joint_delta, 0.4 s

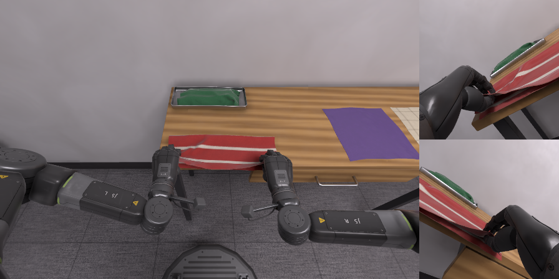R joints 42 54 -97 128 -46 -81 104, 404 -178 845, 68 0 -73, 73 0 68, 0, tips 13 41 123, 22 54 125, 4 57 125, -13 56 122, -29 60 110. L joints 64 36 -118 123 -34 -97 113, 425 109 845, 69 -1 -73, -73 0 -69, 0, tips 13 -42 124, 21 -55 125, 3 -57 125, -13 -55 121, -29 -58 109. Torso joints 295. Base. Head 0 50. Camera 87 -1 1378, 61 0 -79, 0 -100 0

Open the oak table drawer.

R492505498516490489495521t502487502i500511500m500508500r500509499l501507499 L494501498517491484491521t502513500i500491500m501492500r500490500l501491500 B500500500
